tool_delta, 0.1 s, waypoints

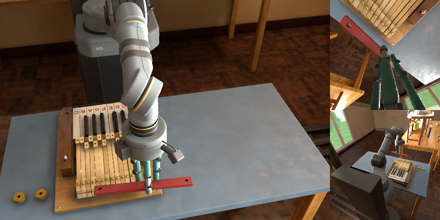R -47 730 527, 1 100 -1, -11 1 99, 35. Base. Camera 840, 0 67 74, 100 0 0

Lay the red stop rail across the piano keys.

R498500500499501499491 B501467499
